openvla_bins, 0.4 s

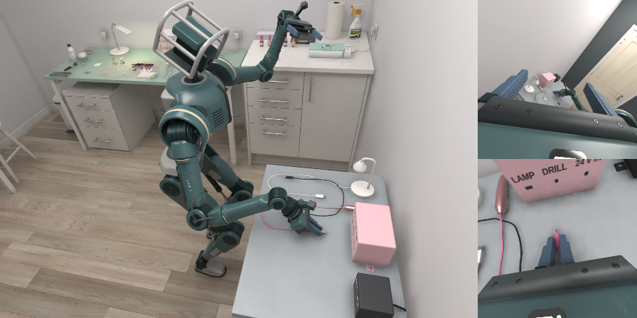R 285 256 1127, 74 59 33, -18 65 -74, 11. L 284 -510 1294, 32 65 -69, -91 2 -41, 110. Base. Camera 962, -7 -76 -65

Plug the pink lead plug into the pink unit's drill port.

128 120 120 128 128 128 1 128 128 128 128 128 128 255 128 128 128
